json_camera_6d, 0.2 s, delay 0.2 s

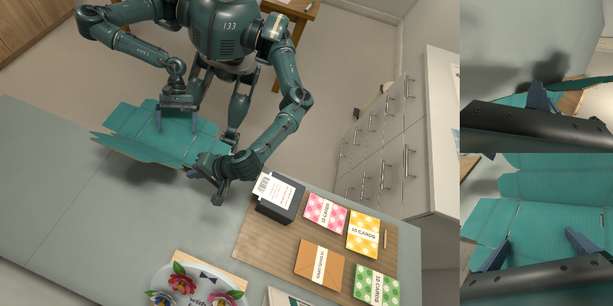R -191 -90 850, -5 96 27, -99 -2 -11, 110. L -115 64 705, -74 16 65, -60 -61 -53, 0. Base. Camera 741, 10 -47 -88
{"right": {"position": [-0.191, -0.090, 0.850], "rotation": [0.095, 0.272, -0.957, -0.994, -0.023, -0.105], "gripper": 0.110}, "left": {"position": [-0.115, 0.064, 0.705], "rotation": [-0.312, 0.777, -0.546, -0.595, -0.608, -0.525], "gripper": 0.000}, "base": [0.000, 0.000, 0.000]}

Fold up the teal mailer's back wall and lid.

{"right": {"position": [-0.193, -0.086, 0.860], "rotation": [0.093, 0.297, -0.950, -0.994, -0.025, -0.106], "gripper": 0.110}, "left": {"position": [-0.115, 0.070, 0.707], "rotation": [-0.305, 0.777, -0.551, -0.607, -0.604, -0.516], "gripper": 0.000}, "base": [0.000, 0.000, 0.000]}
